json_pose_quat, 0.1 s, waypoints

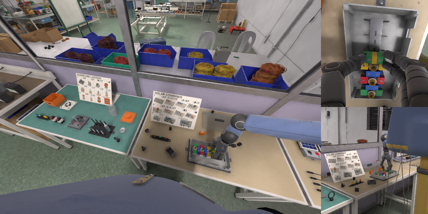R 481 -313 71, -2 -2 -100, -100 -1 2, 39, tips 0 -31 176, 15 31 178, -15 31 178. Base. Camera 130 11 906, 62 16 -77, 24 -97 -1
{"arm": {"position": [0.481, -0.313, 0.071], "rotation": [0.014, 0.710, -0.704, 0.000], "gripper": 0.039, "thumb": [0.000, -0.031, 0.176], "index": [0.015, 0.031, 0.178], "middle": [-0.015, 0.031, 0.178]}, "base": [0.000, 0.000, 0.000]}

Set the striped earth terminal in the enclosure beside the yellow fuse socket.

{"arm": {"gripper": 0.044, "thumb": [0.000, -0.034, 0.176], "index": [0.015, 0.034, 0.178], "middle": [-0.015, 0.034, 0.178]}}
